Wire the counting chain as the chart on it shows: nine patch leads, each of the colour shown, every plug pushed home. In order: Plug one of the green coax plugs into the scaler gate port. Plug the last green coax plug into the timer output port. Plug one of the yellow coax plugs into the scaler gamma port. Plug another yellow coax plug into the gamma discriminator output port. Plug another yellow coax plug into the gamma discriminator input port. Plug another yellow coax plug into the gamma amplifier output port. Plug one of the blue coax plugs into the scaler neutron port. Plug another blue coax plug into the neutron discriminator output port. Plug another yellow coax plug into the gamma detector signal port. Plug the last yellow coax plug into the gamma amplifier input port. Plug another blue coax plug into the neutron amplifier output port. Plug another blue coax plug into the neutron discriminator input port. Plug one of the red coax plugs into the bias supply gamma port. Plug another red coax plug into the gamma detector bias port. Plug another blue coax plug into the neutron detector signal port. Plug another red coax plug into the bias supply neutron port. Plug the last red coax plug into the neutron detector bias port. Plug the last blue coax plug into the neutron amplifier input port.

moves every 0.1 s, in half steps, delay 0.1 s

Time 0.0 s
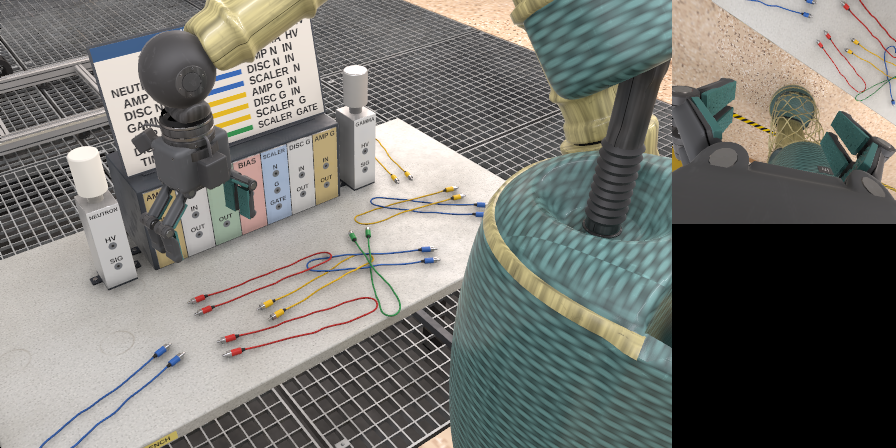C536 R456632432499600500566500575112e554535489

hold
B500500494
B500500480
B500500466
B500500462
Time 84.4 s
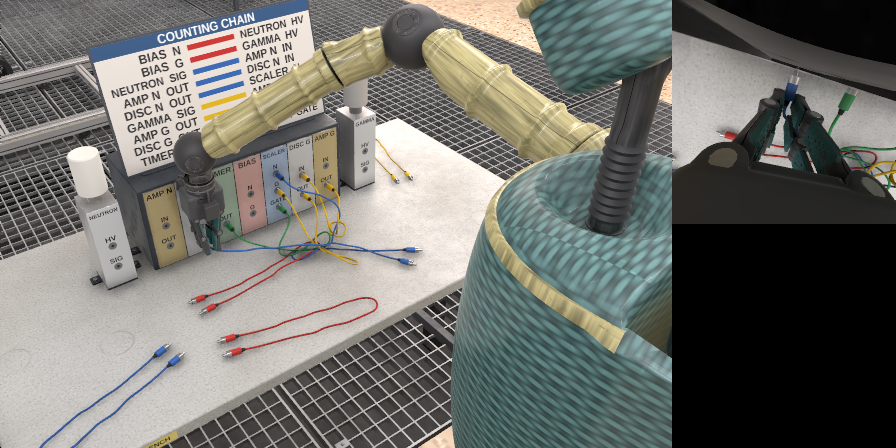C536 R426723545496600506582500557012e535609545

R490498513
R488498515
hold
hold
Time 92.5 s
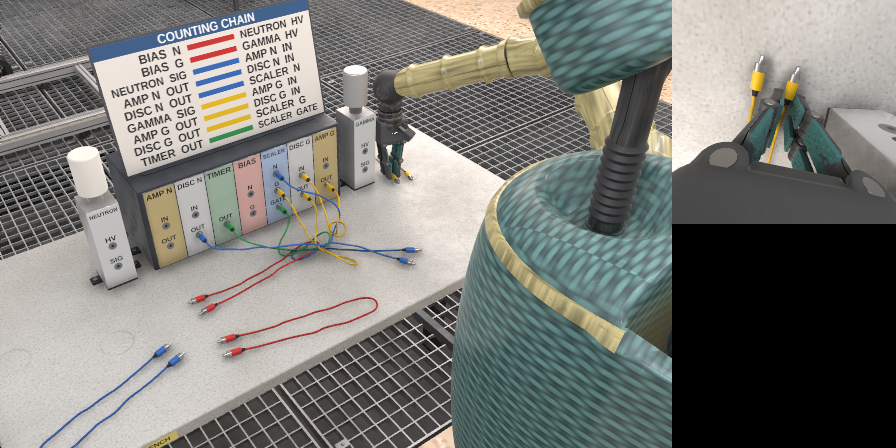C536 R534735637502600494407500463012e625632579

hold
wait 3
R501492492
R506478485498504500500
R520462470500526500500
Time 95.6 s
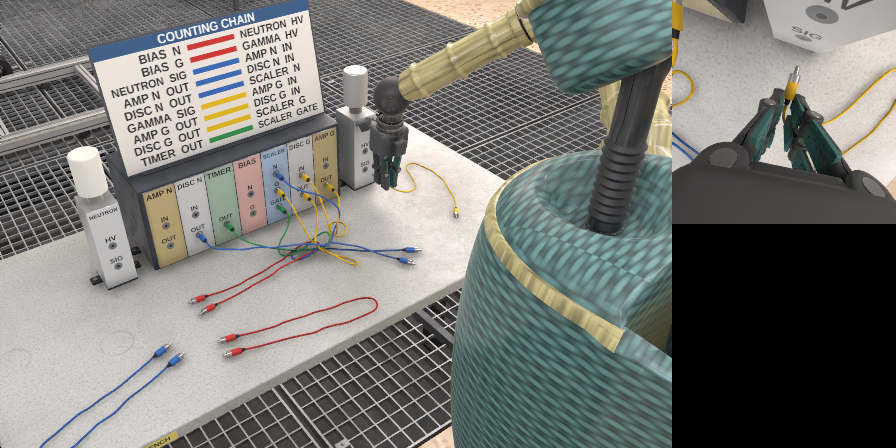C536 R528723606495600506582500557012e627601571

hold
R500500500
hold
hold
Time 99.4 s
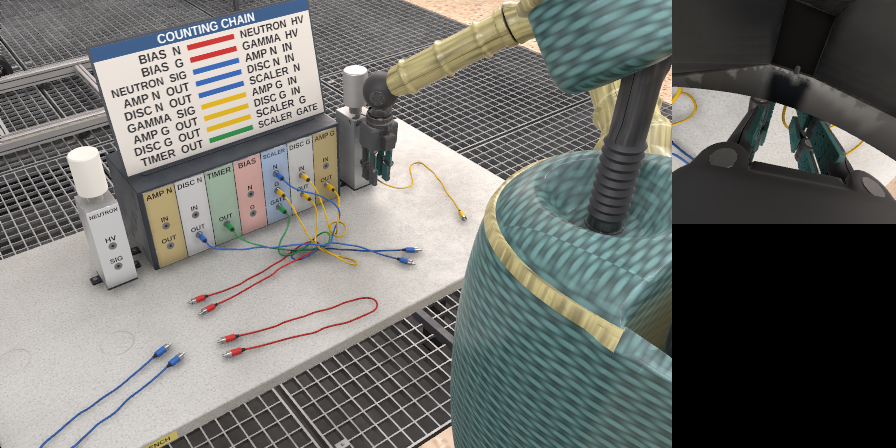C536 R523723613496600505582500558027e622602573

R544454470500442500518e576494492
R552462471500422500500e590510494
R556474475500412500500e585522495
R553484479500408498500e579526495
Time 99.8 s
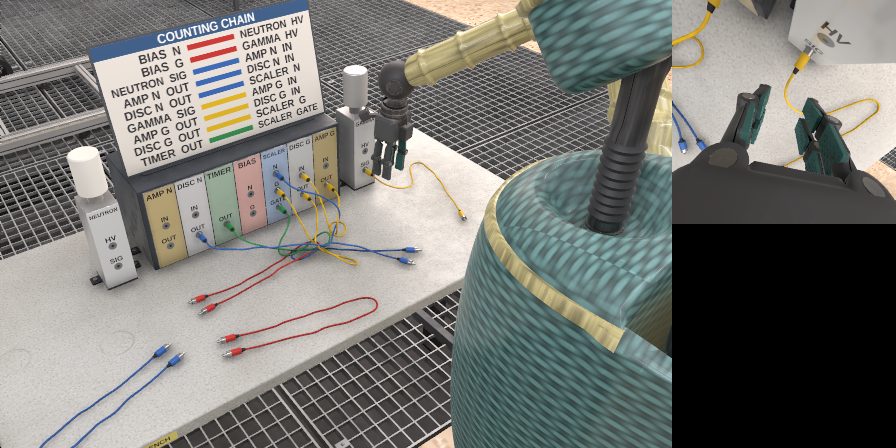C536 R531714607493600504554500584045e636601570

R551490481500406498500e572530494
R551494481500404500500e561532494
R551500483498406500500e557530494
R551502485500406500500e551530493
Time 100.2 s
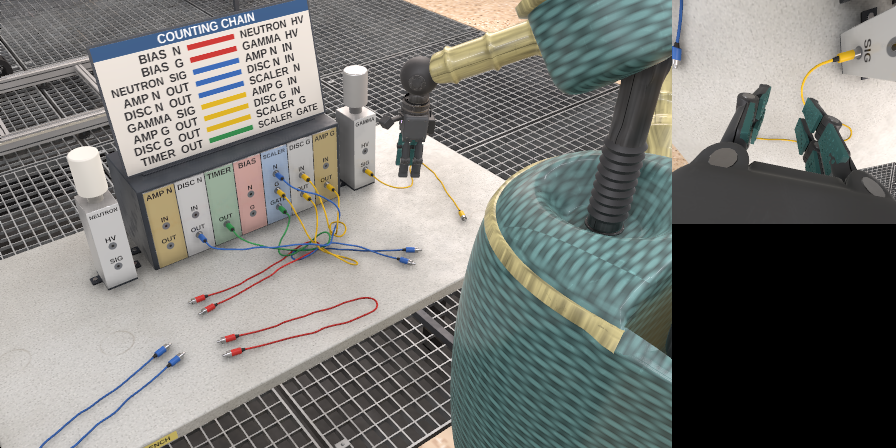C536 R543711603492600500485499599045e653607569

R548506486500406500500e547530492
R550506487500406498500e545530492
R551510485500406498500e543532492
R552514485500408500500
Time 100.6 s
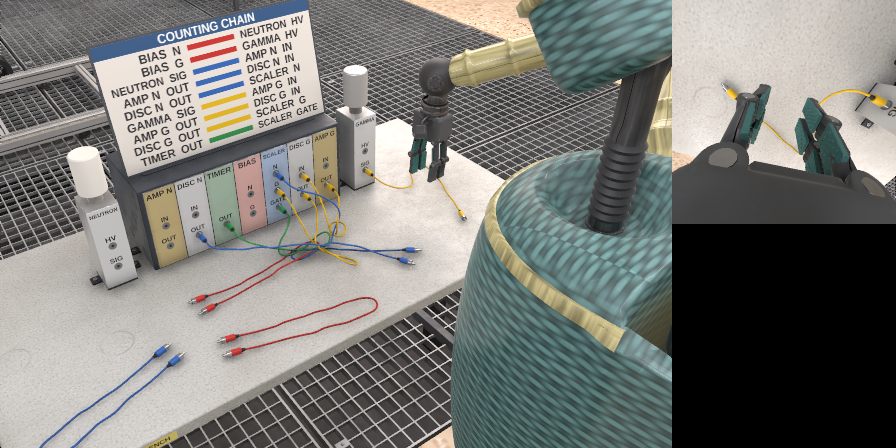C536 R554713599495600495424499565045e665614567

R554516487500412500500
R554518489500422500500
R550522489500436500500
R540528489500458498500
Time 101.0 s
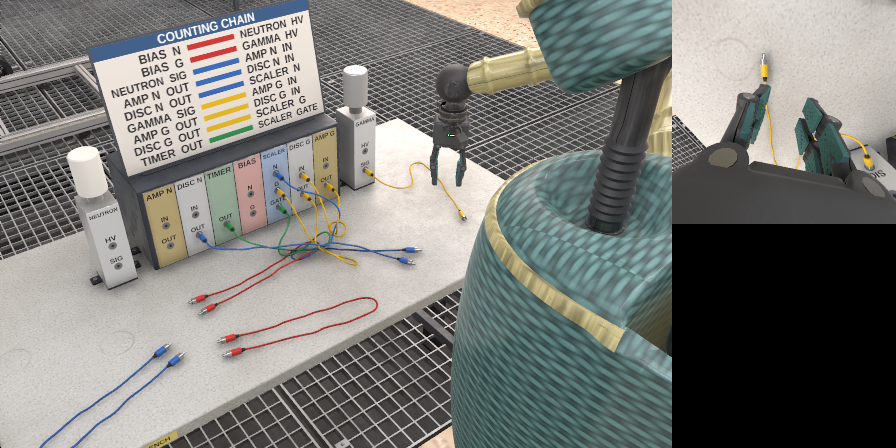C536 R566716596498600493400499504045e675620563

R529528492500476498500
R517520496
R504512499500498500500
hold
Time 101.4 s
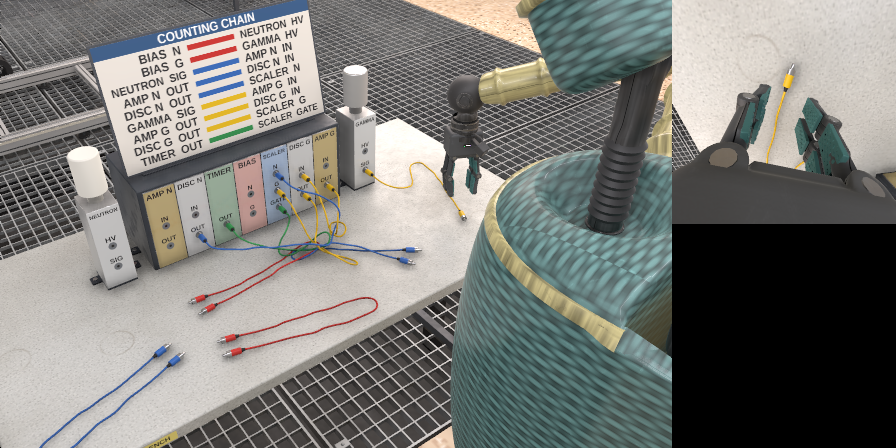C536 R573722595501600493402499482045e680624562

hold
R500498498
hold
hold
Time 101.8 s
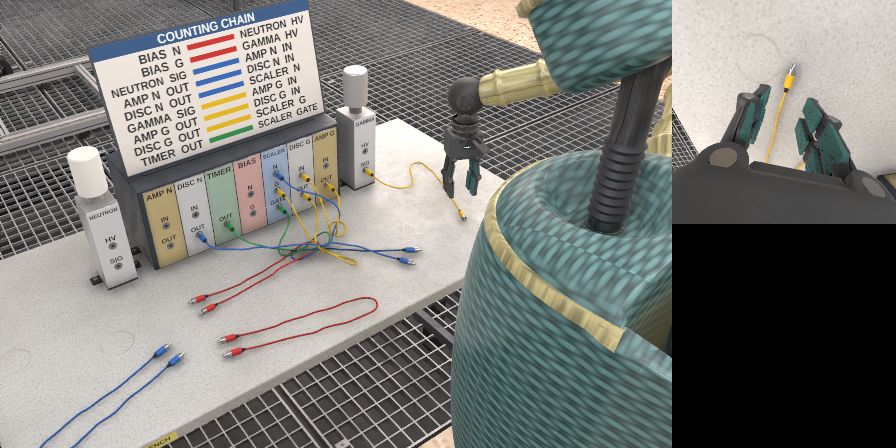C536 R573723595501600493402499482045e680624562

R498502498500500500478
R501520496e496508503
R503540492500502500500e495516505
R501552494
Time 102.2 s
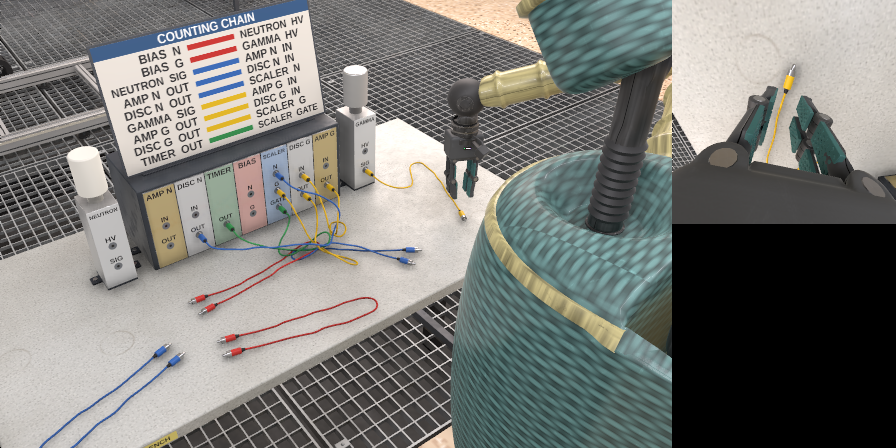C536 R573724594501600493402499482023e679625562

R499550496
R498536498
R500518500
R500508500
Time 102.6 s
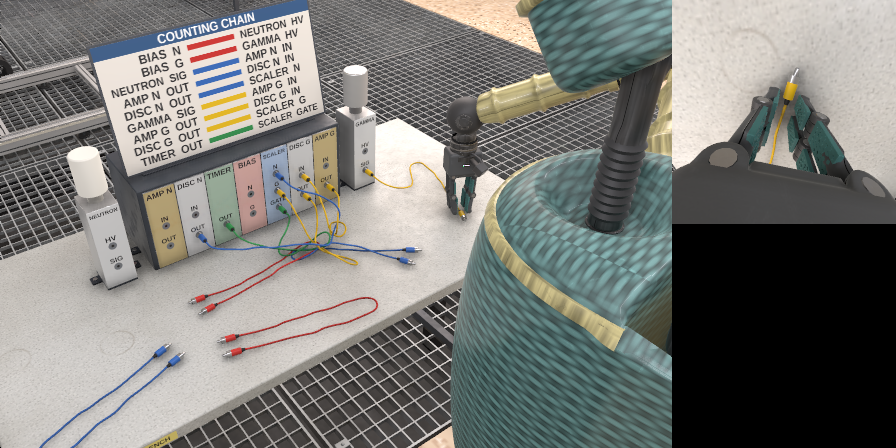C536 R573735594501600493401499483023e677627564

hold
hold
R502504498498500500490
R502504498498500500490
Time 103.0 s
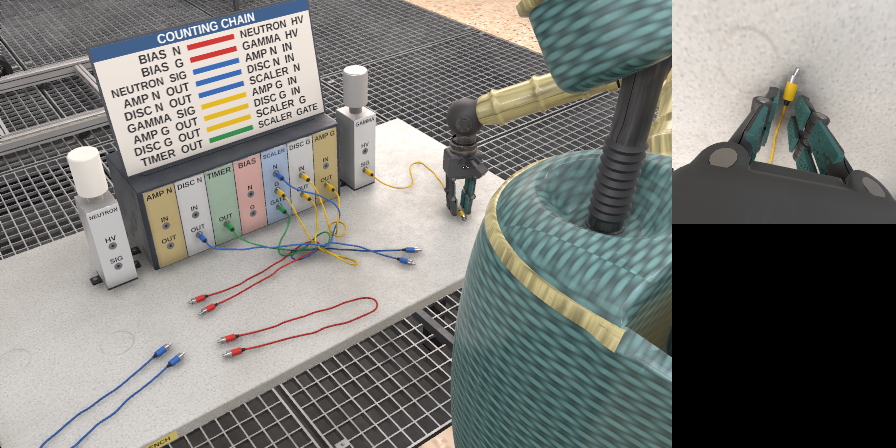C536 R573735594501600494401499483023e676627564

R500504498500500500490
R498504500500500500493
hold
hold
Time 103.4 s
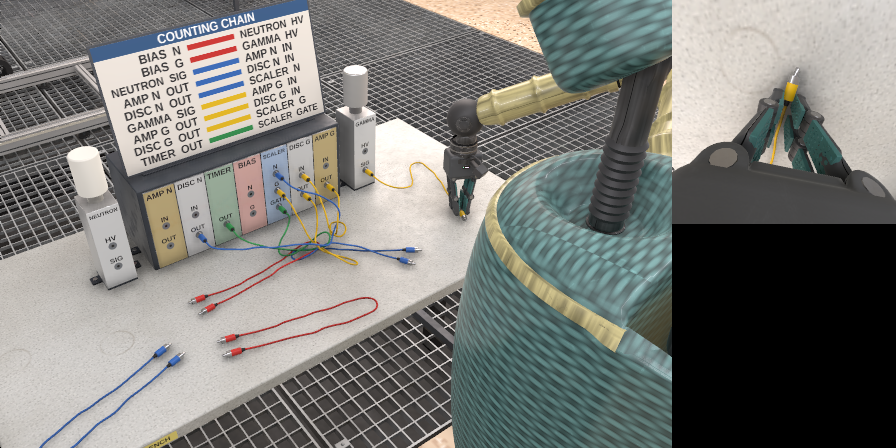C536 R573735594501600494401500483012e676627564

hold
hold
R500502498
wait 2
R500490498
R496472497500504500500
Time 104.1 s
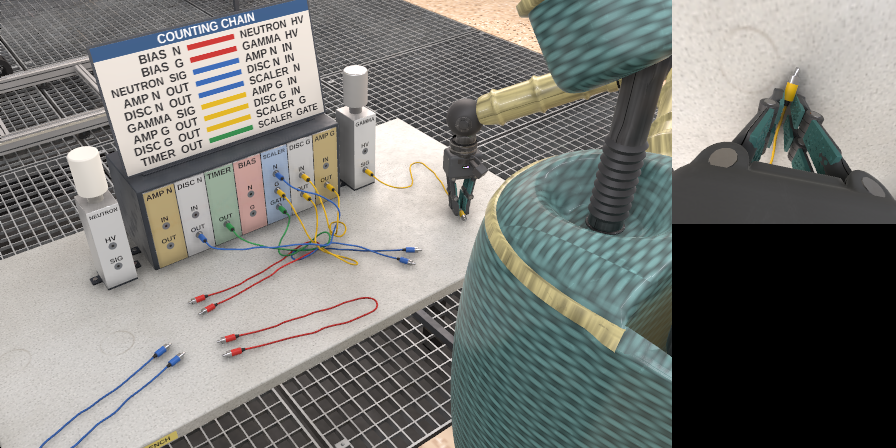C536 R573735594501600493401500483012e676627564

R481446493500522500500
R463430489500544500500e494478499
R444436482498566500500e475472507
R432448481498580500500e458464512
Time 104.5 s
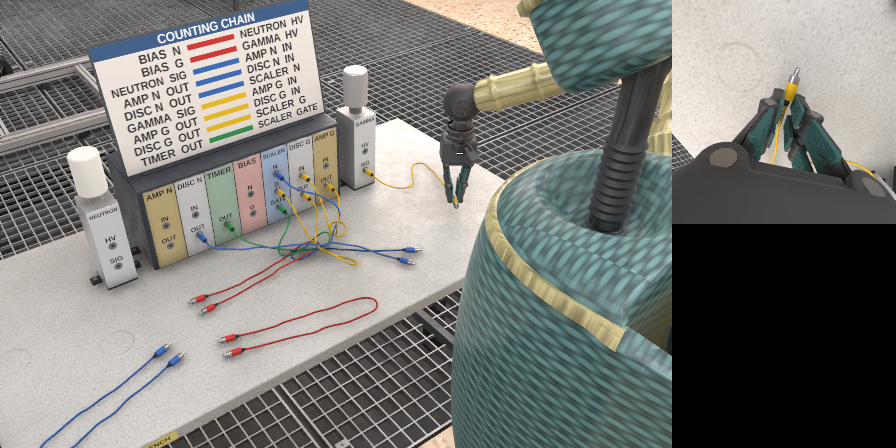C536 R568723592498600493400499507012e677624563

R428462480500584498500e448460515
R430470482500586500500e448462513
R432476483500588500500e444464513
R434478483500588502500e444466511
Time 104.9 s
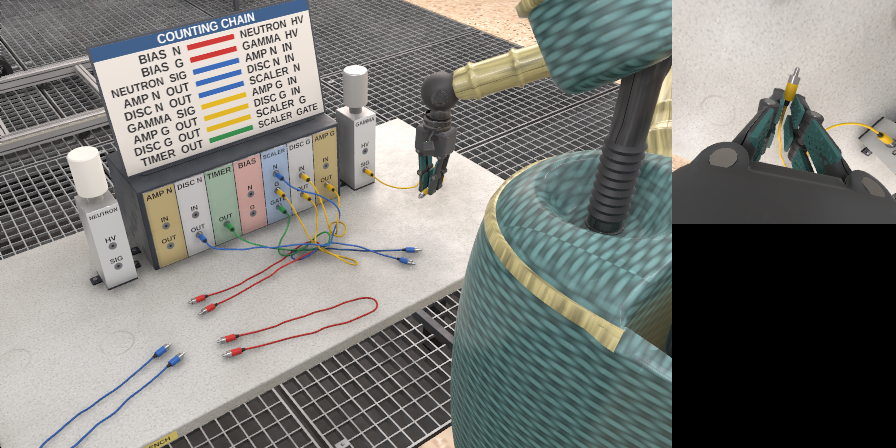C536 R552716589495600495425500566012e666615566

R436482483500586502500e442464508
R435482485500586500500e441458506
R435484487500588500500e433460505
R433486487500588500500e427462504
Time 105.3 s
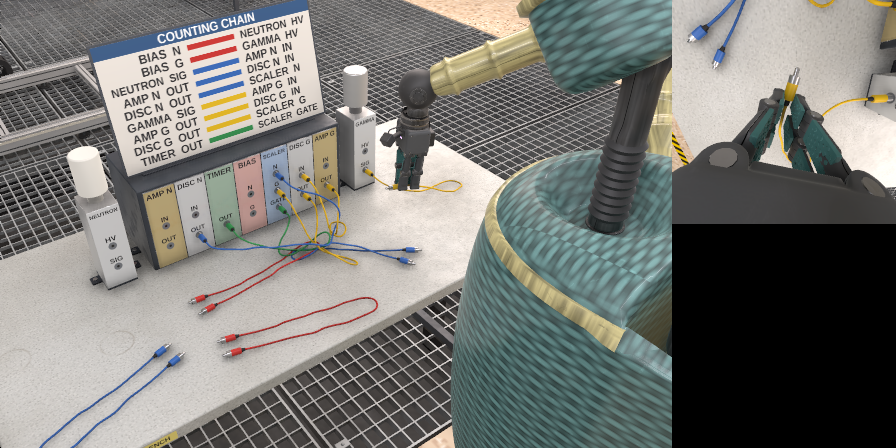C536 R538712586493600499482500598012e652607569

R429486486500588500500e421460501
R427488488500586500500e413458498
R424490492500580500500e412462496
R426492496500574500500e410468494
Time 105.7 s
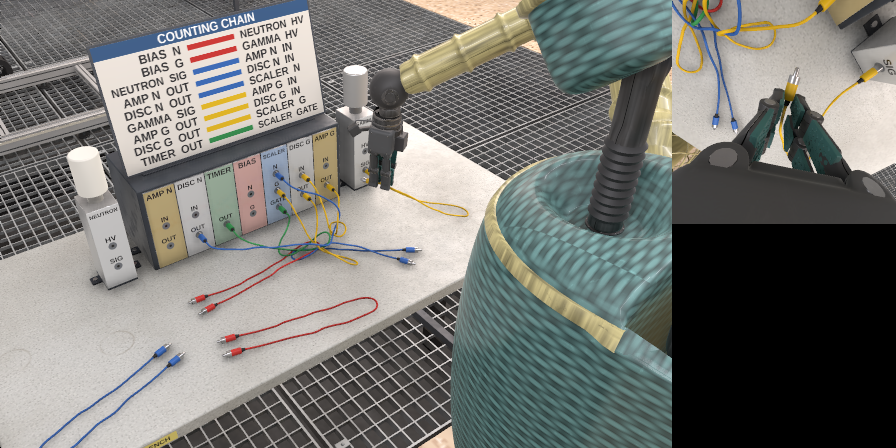C536 R522709584494600503546500589012e634598569

R429496504500564502500e416478495
R436498512502550502500e426484494
R451502518502532500500e446494497
R467504522500516500500e466506501
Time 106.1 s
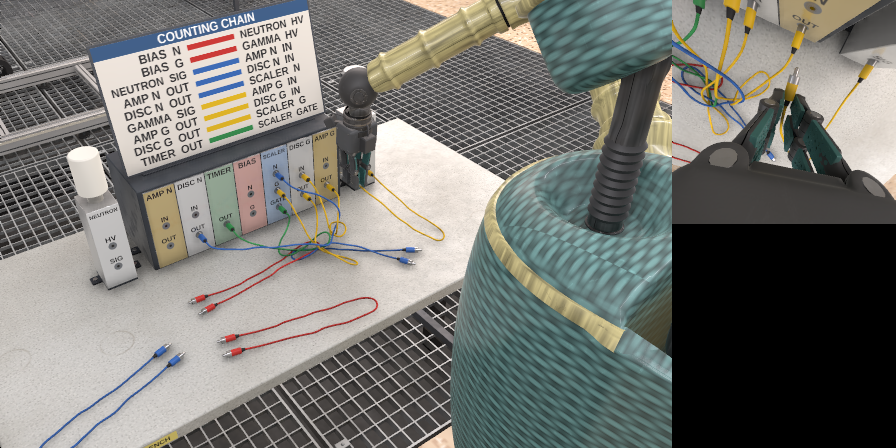C536 R507708586496600506579500561012e615592569

R481502518
R490502511
hold
R498498500
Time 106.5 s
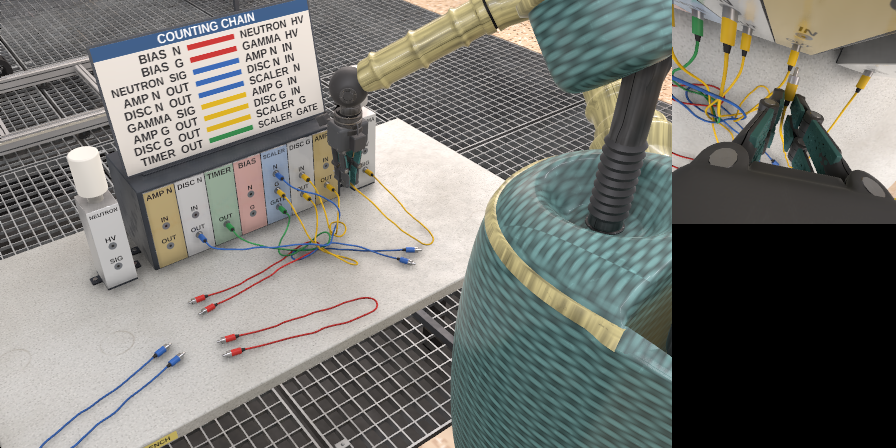C536 R504709589496600505582500558012e610593569

hold
hold
hold
R486498512
R472498525
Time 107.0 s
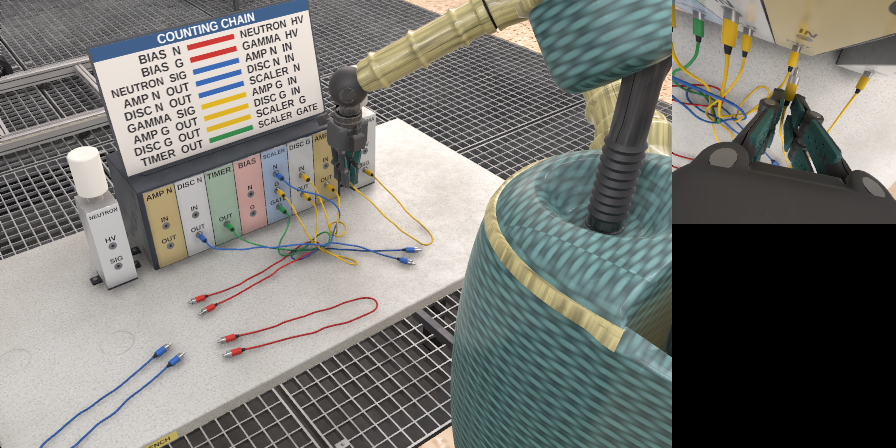C536 R504709589496600506582500558012e610593569

R475500523
R484500516
R492498511
R493498507e497508504
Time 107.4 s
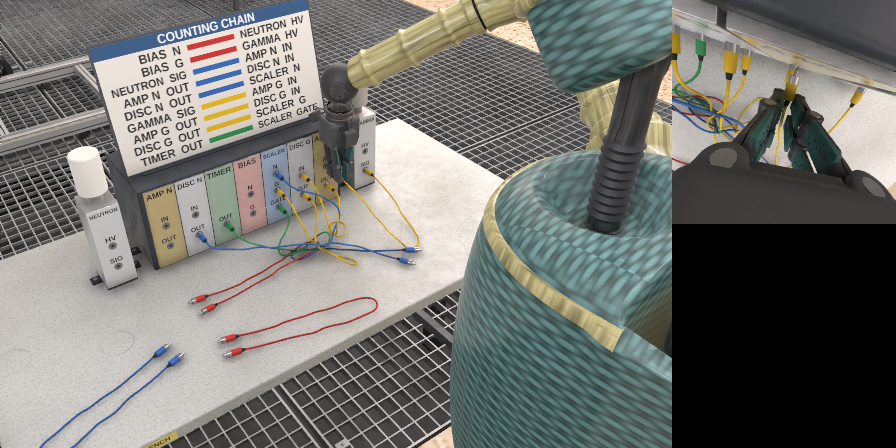C536 R499709594496600505582500558012e605595569

R491498509
R490498511
R488498513
R488498515
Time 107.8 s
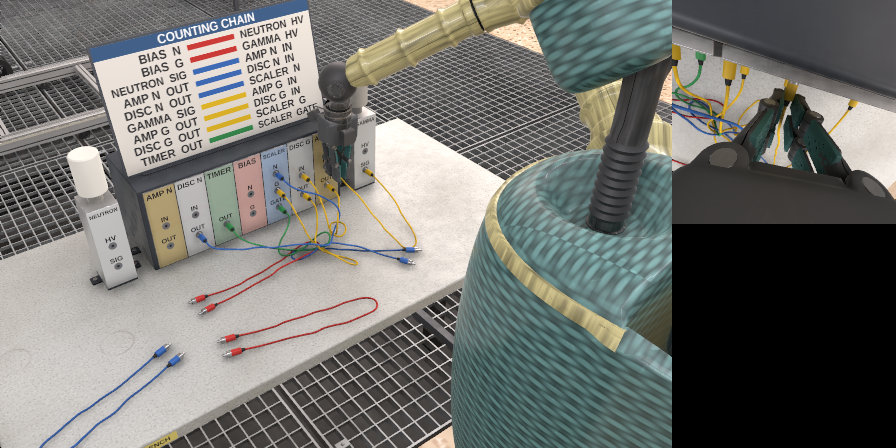C536 R498709595497600505582500558012e604596570

R490498513
hold
R496498503
R498498502
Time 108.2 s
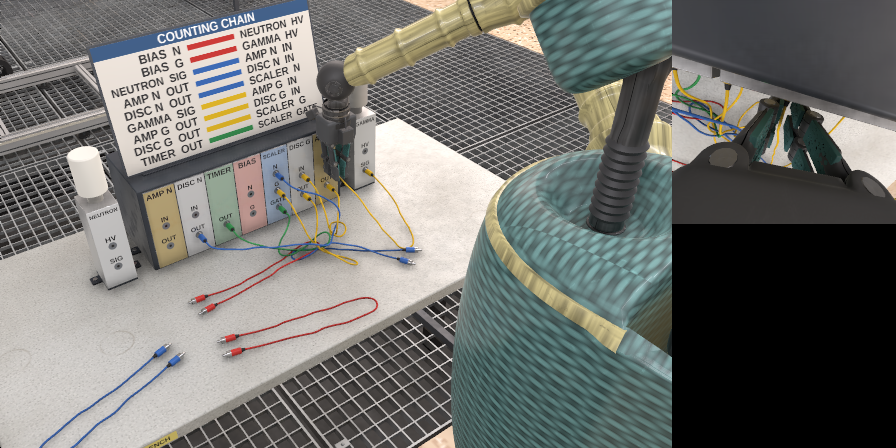C536 R498709596497600504582500558012e603597570

R498498500
hold
hold
R500500500500500500500
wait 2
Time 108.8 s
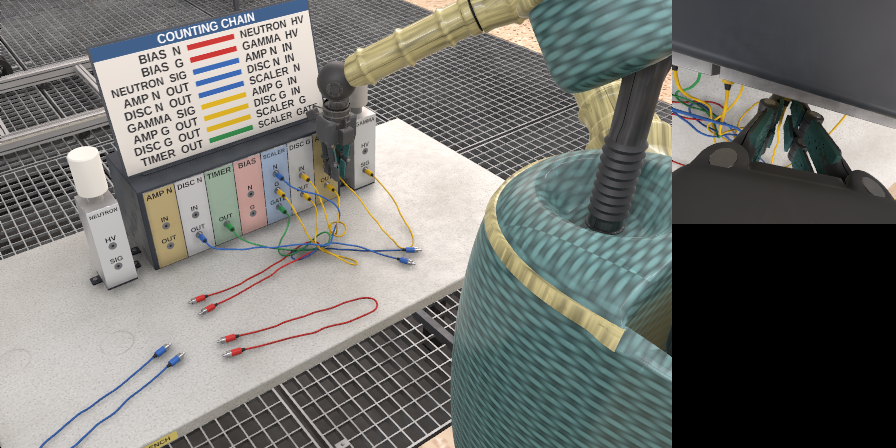C536 R498709596496600505582500558012e604596570

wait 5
R500500500500500500510
R500500500500500500509
hold
hold
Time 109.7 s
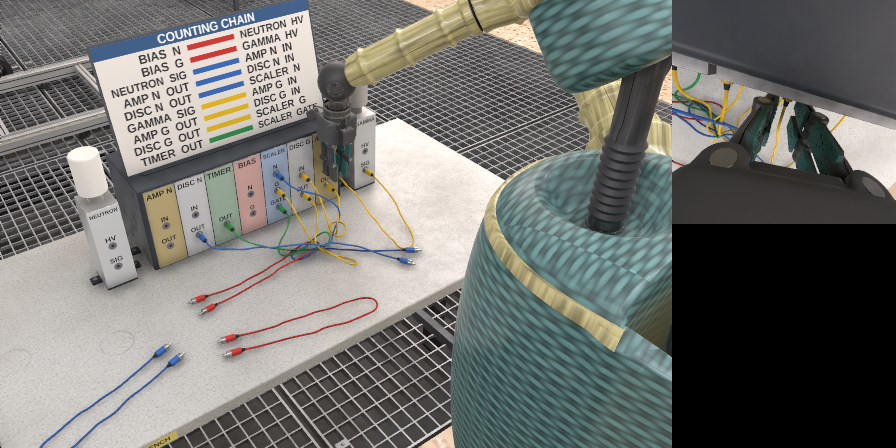C536 R498709597496600505582500558021e604596570

R501496496500500500506
R503484490502500500500
R511474481502494500500
R523464465502468500500
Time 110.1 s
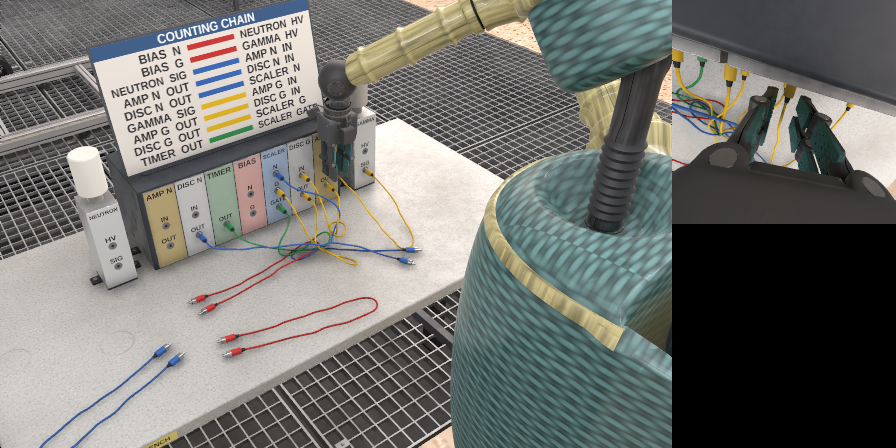C536 R498707595496600506581500558027e604595569

R532464454500438500518e560496502
R535474450500418500500e565512509
R535488452500408500500e561518510
R530496454500402500500e551522509
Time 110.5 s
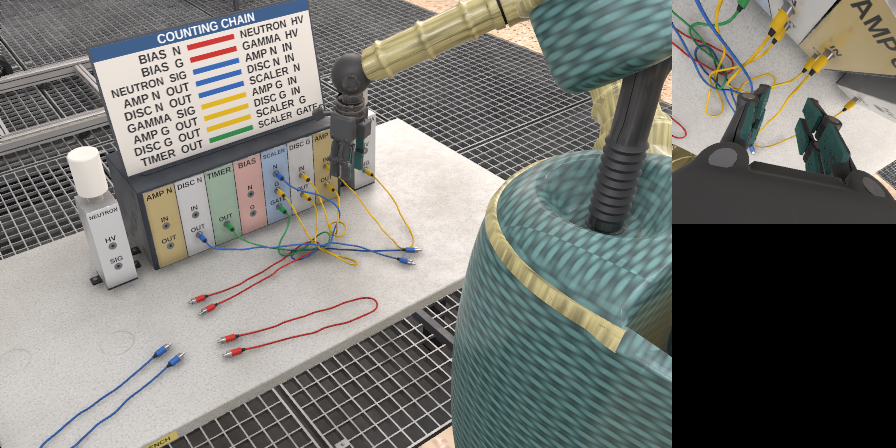C536 R505701585493600504544499590045e616594569

R528500455498402500500e545528510
R528506457498402500500e537528509
R527510461500402500500e531528508
R525512463500402500500e525530509
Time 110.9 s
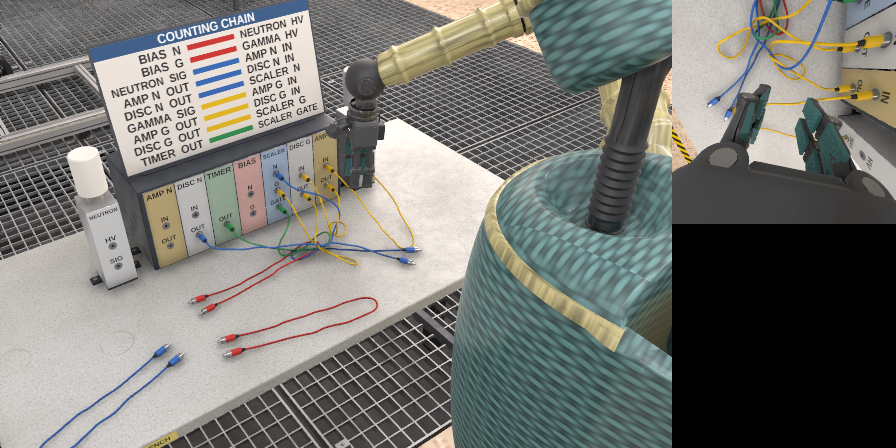C536 R511702576492600499470499596045e626599571

R523512463500402498500e521526509
R523512463500402498500e515526508
R523516463498402500500e513524506
R525518463498402500500e511520506
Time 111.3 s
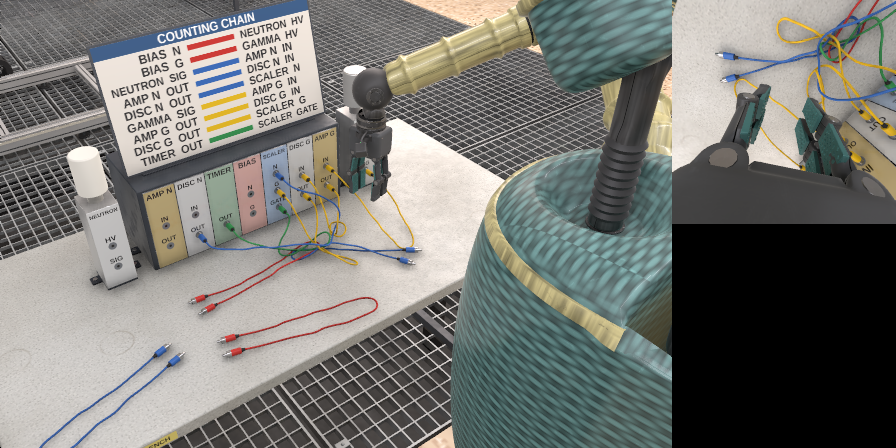C536 R516705567496600495413499549045e631605573

R525520463500402500500e509520505
R525520463500402500500e505518505
R525522463500402500500e503518504
R525526461500404500500e501518504
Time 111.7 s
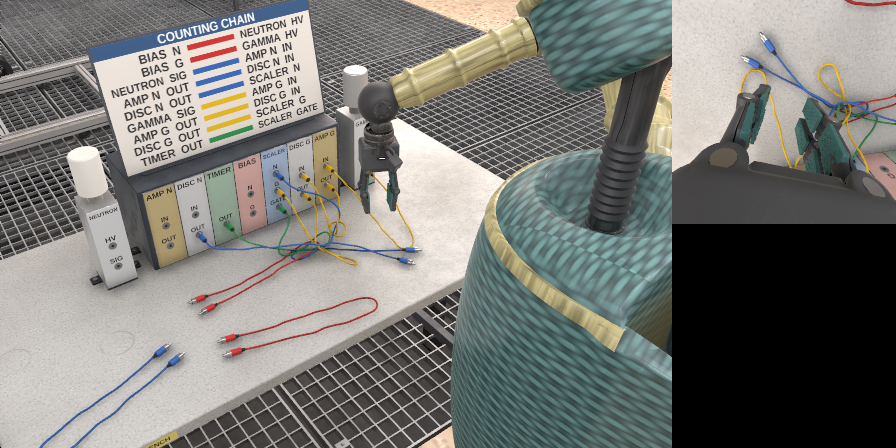C536 R522709559501600494403499477045e633609574

R525530463500410498500e499520506
R525532465500420498500
R523534465500432500500
R518534470500452500500
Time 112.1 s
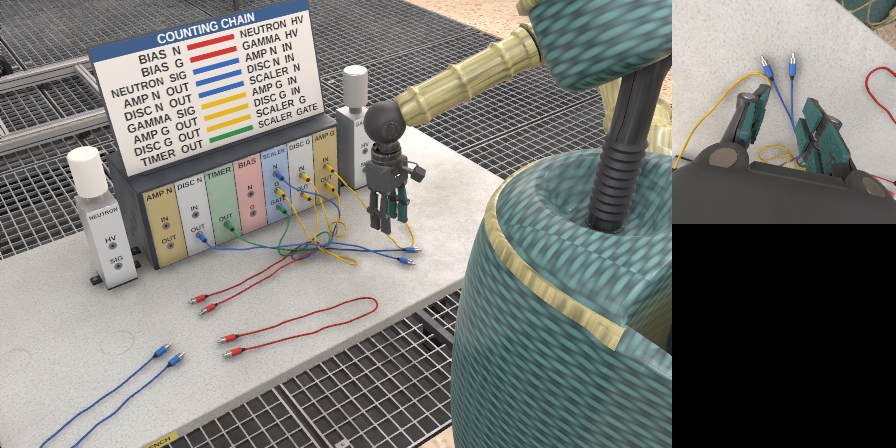C536 R527716551505600496437500422045e634613575

R513530480500474500500
R506522489498490500500
R503514496
R500506498500500500500e500510502
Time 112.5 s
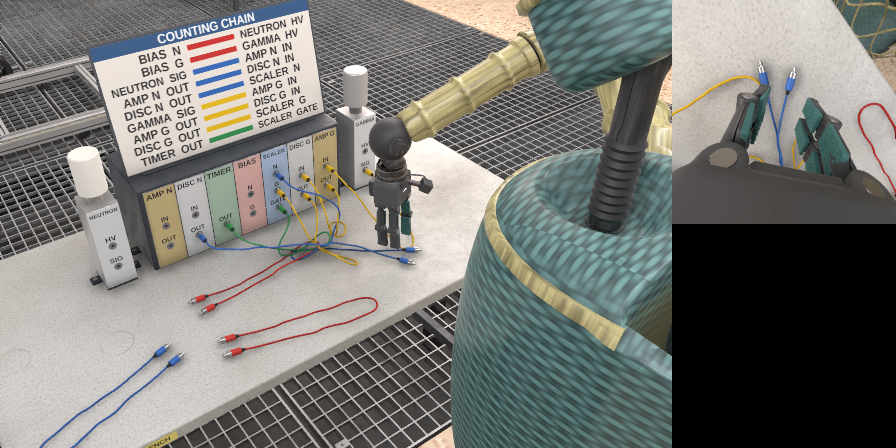C536 R530722547506600497452500412045e633614575

hold
hold
hold
hold
R499520494500490500473
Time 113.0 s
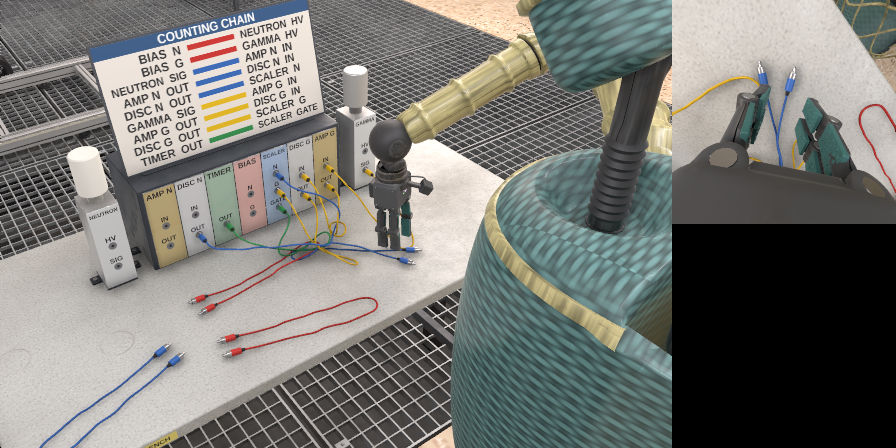C536 R530722547506600497452500412045e633616576

R497542490500480500500
R497554492500484500500
R499552496500492500500e483526508
R498536498
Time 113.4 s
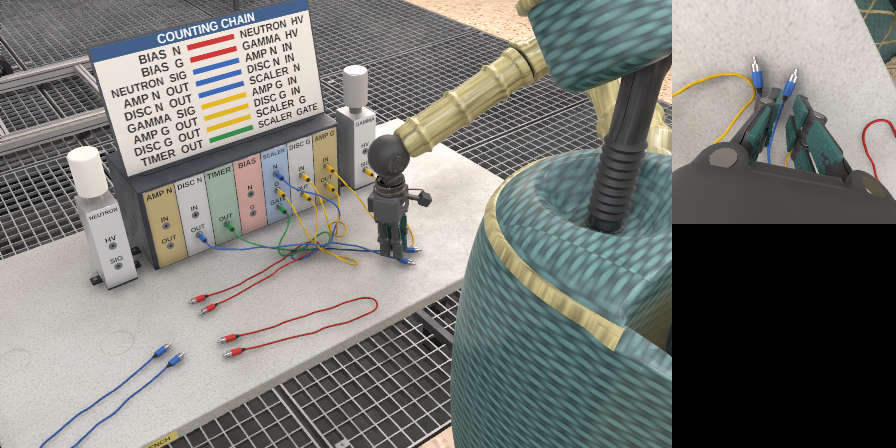C536 R529732546506600497462500408018e629618577

R500520498
hold
R500504498500500500491
R500504498500500500491
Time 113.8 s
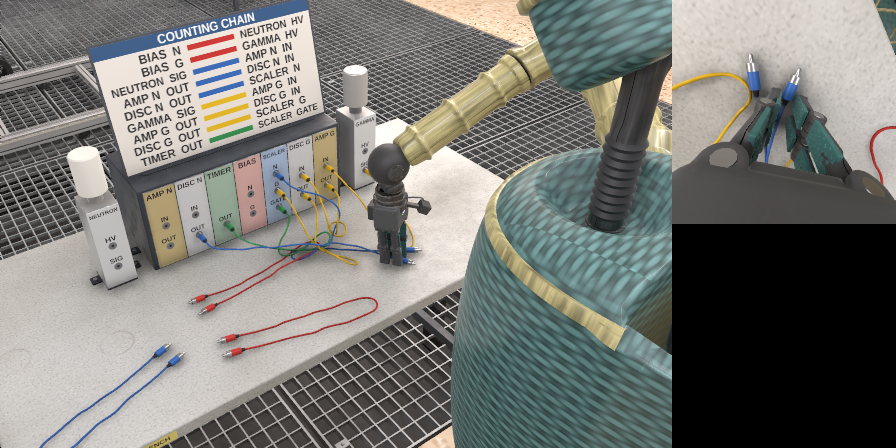C536 R529735546506600498462500407018e627621578

R500504500500500500491
R500502500500500500494
hold
hold
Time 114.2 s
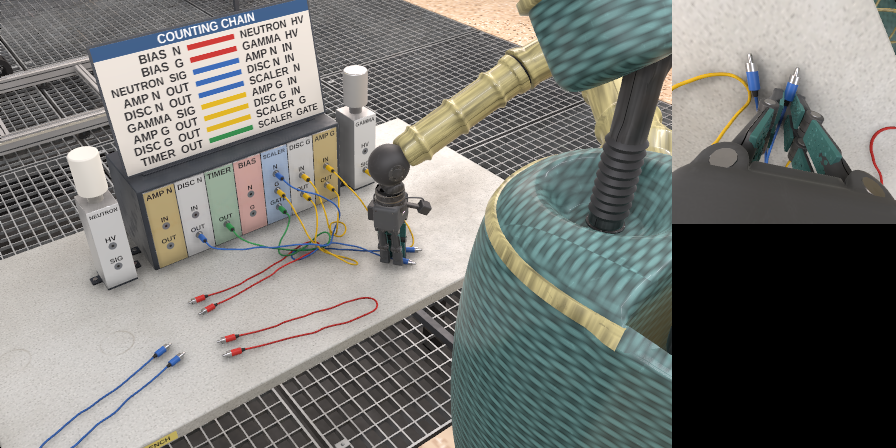C536 R529735546506600498462500407012e627621578

hold
hold
R500488500
R494472497500504500500
R471448490500522500500e483478494
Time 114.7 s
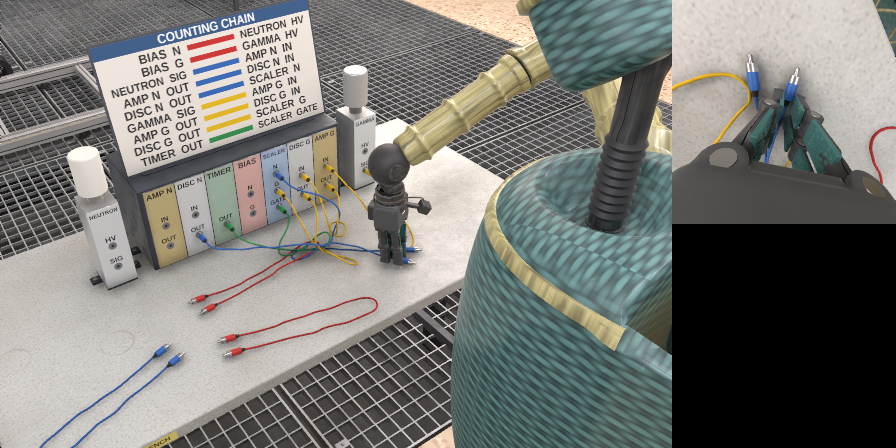C536 R529734546506600498462500407012e628620577

R444434482500542498500e460470495
R423442475500562498500e436470495
R407458471500578500500e418470493
R407472471500584502500e416476491
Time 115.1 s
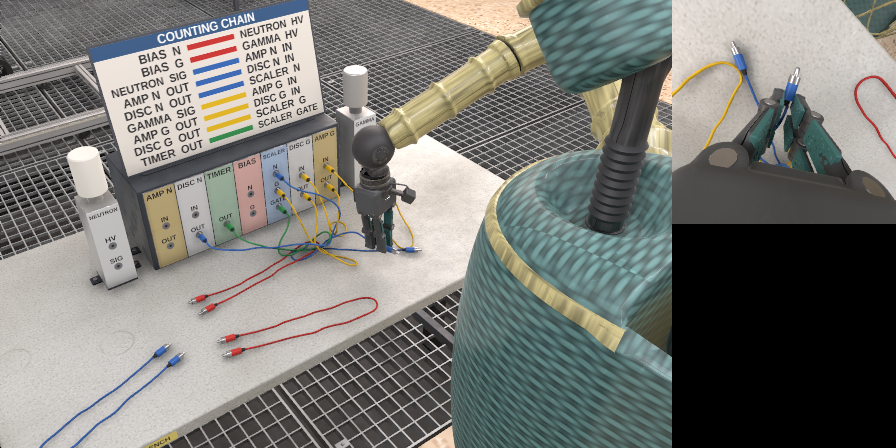C536 R518722543505600496436500423012e620614576

R411478474500586502500e425482490
R414482476500588502500e427480486
R418486477500588502500e431480485
R420488477500588502500e430478480
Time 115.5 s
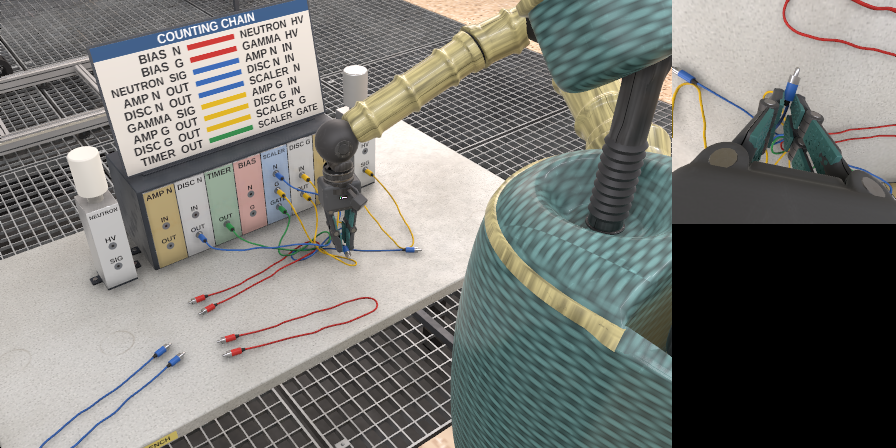C536 R498717537502600493402500478012e601609574

R422490477500590502500e430478478
R424492480500590500500e429476474
R424494480500590500500e429476472
R424496480502588500500e428476468
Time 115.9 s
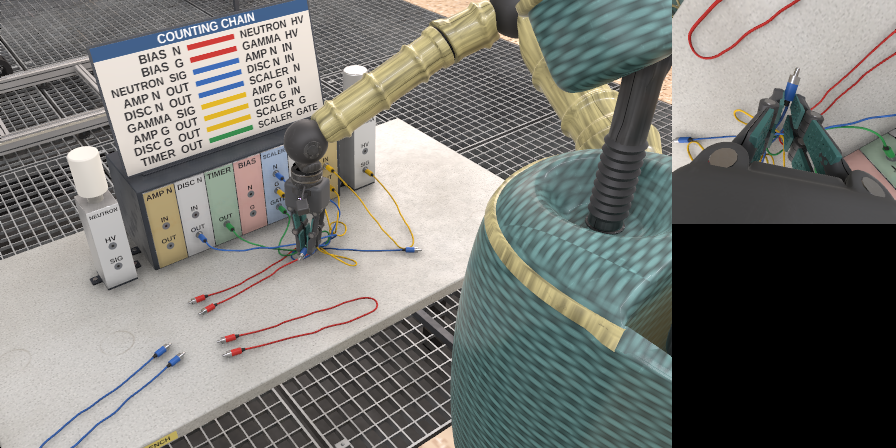C536 R481715533497600494410500545012e585604570

R424494482502588502500e428474464
R424494482500590502500e427472458
R422496481500590502500e424476453
R420500481500588500500e418480449
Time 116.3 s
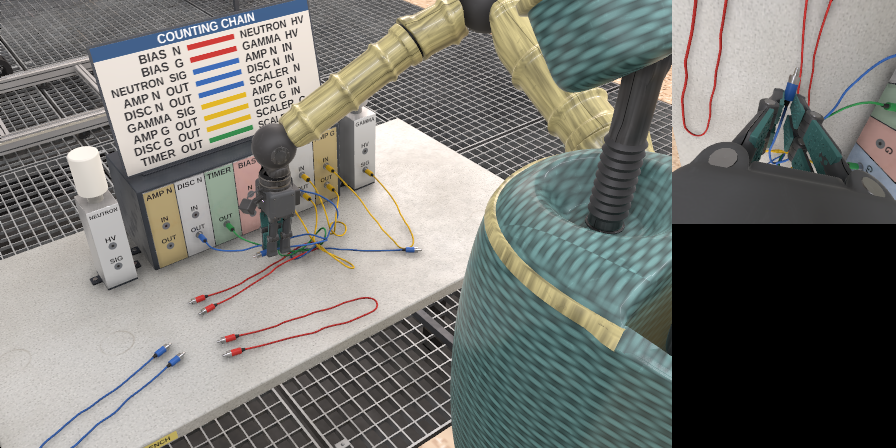C536 R464714530494600497459500591012e568599562

R416502483502588500500e415484444
R414504482502588500500e413490440
R411506484500586502500e414496438
R409510488500582502500e416506438
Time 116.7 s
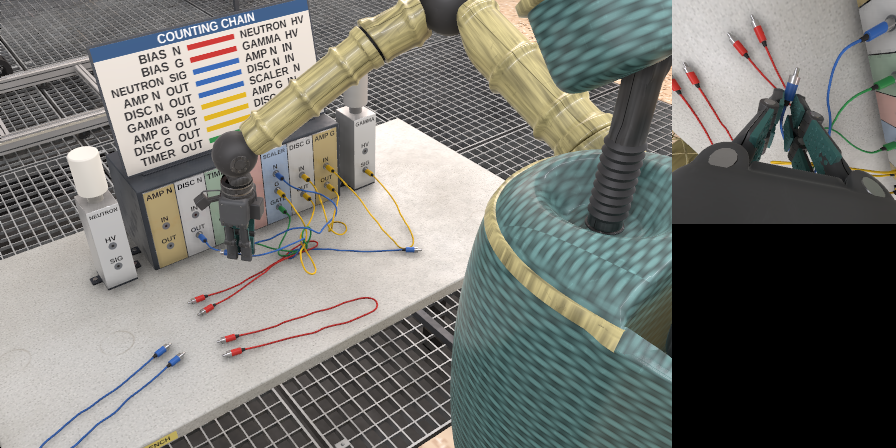C536 R445715526494600502525500597012e549596550

R410516492502574500500e419518441
R420522497502560500500
R430524507502546502500
R449524515500530502500
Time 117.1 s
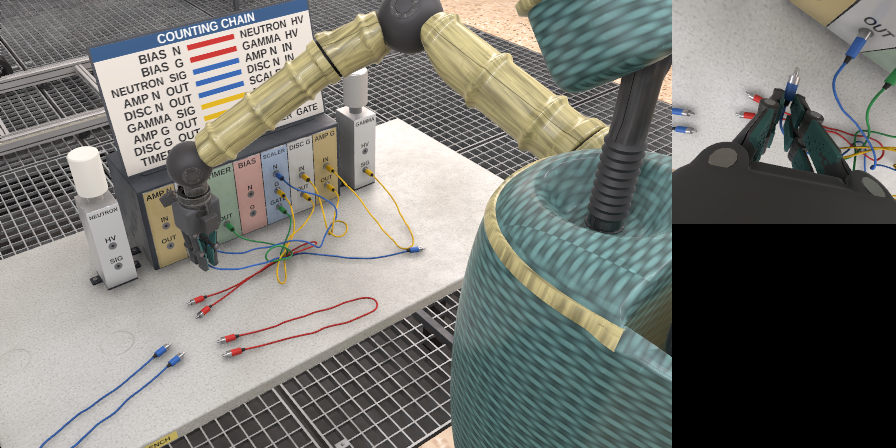C536 R426718525496600505572499569012e531600537

R467520520500516502500
R483514518
R493508509
hold
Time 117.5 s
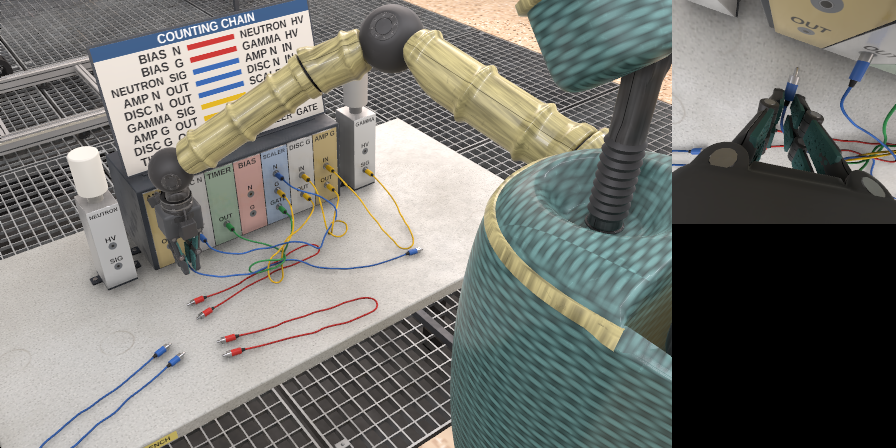C536 R418723529496600505582500557012e525606534

R500500500
hold
hold
hold
R486498514
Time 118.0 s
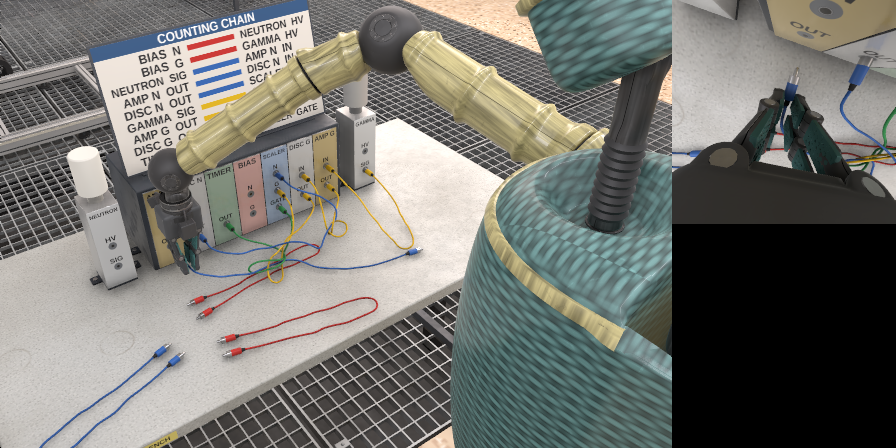C536 R417723529496600506582500558012e524606534

R472498528e494528503
R474500527
R486502516
R493496509
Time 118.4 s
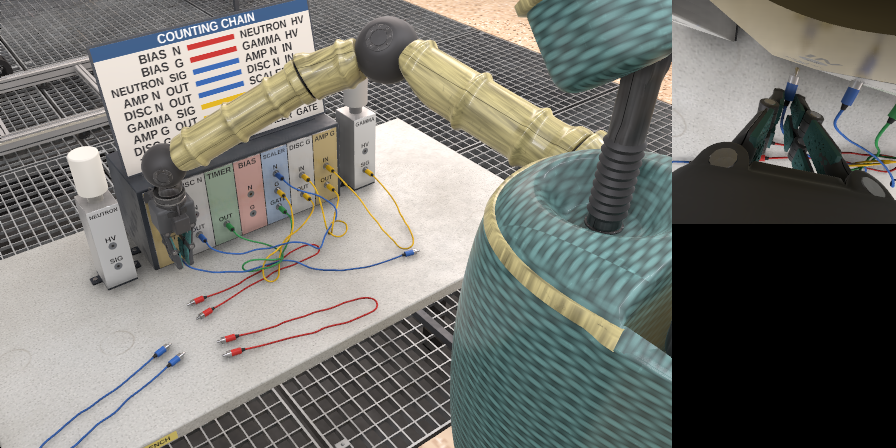C536 R413723534496600505582500558012e523611534

R493498507
R492500511
R490500513
R490500513
